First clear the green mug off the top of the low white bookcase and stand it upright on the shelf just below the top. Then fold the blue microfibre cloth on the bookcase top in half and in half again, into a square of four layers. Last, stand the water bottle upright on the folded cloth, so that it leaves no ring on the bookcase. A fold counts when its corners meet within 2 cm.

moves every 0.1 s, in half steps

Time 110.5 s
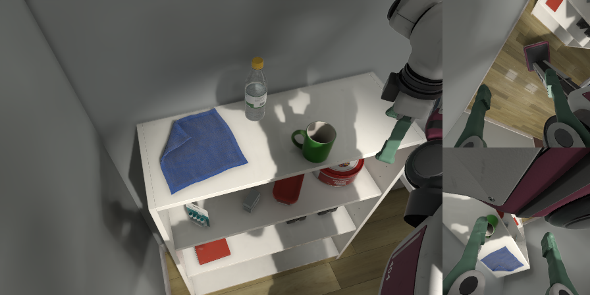C553 R576621349500600500458500409100e619586385 L496621233500600500542500591100e529566183

hold
hold
R497500495498502502500
R494498489491506502500
R490496482487510501500
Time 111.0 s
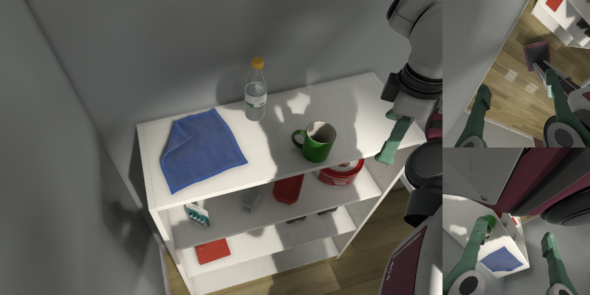C553 R576621348499600497456497410100e619587385 L496621233500600500542500591100e529566183

R485492474483514503500
R483490466477520503500
R476486458471524504500
R470480455467530503500
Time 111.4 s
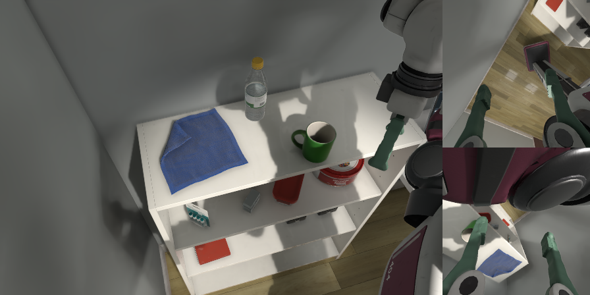C553 R571618339495597478442479421100e620585383 L496621233500600500542500591100e529566183

R465474452459538500500
R458466446452546496500
R452460445446554487500
R453456450440562473500
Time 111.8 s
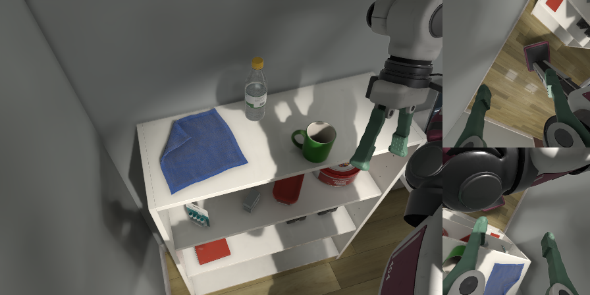C553 R562611328488584448416463460100e620583382 L496621233500600500542500591100e529566183

R456458458438562463500
R462466468439560451500
R468474477441556439500
R470480486443552431500
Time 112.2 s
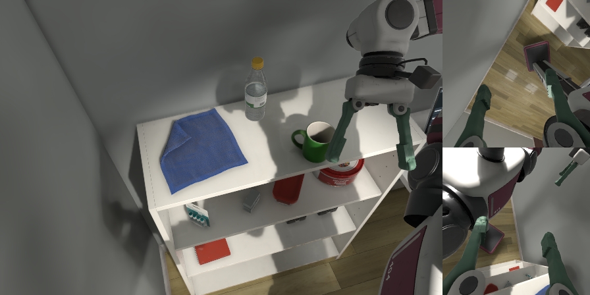C553 R554604322488560421401497513100e618582383 L496621233500600500542500591100e529566183

R469484492444550425500
R465486499444550417500
R458492506441548410500
R450500516440548406500
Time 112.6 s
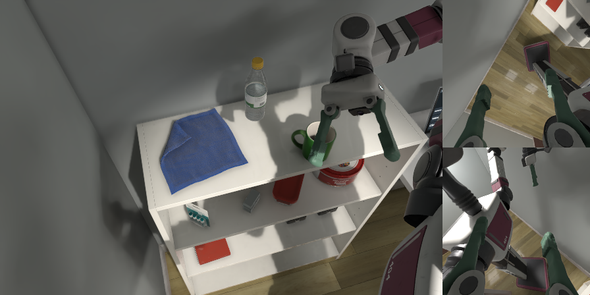C553 R545602322484529405432566531100e615583384 L496621233500600500542500591100e529566183

R443510527441548402500
R441522539438548395500
R439538549434548393500
R439556559431548390500
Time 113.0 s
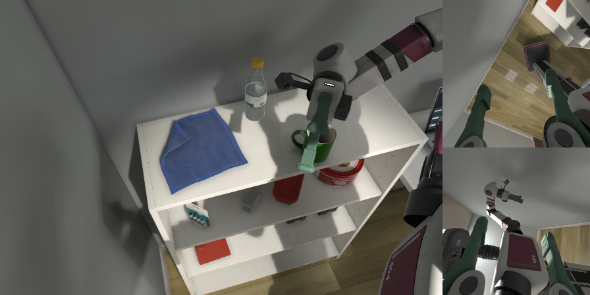C553 R534606330465505406500600505100e612584386 L496621233500600500542500591100e529566183

R436580573426552383500
R431614598422564372500
R430642631429580371500
R441640655448586385500
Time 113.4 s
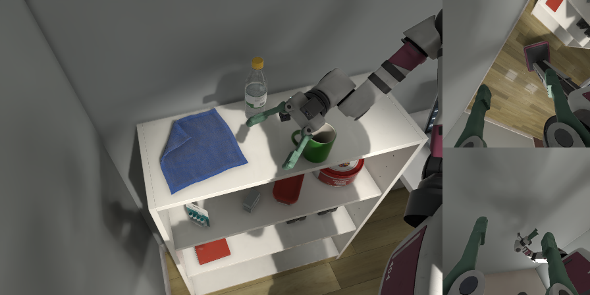C553 R518634356423512438562537431100e608587387 L496621233500600500542500591100e529566183

R459612659468582410500
R476580654480576428500
R493554645484572440500
R507536634484568448500
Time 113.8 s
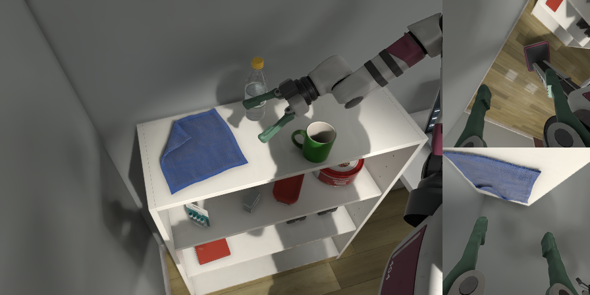C553 R514650385414545475528500404100e610588387 L496621233500600500542500591100e529566183

R522524619479566453500
R536516603476564456500
R544510585472560459500
R550506563467556461500
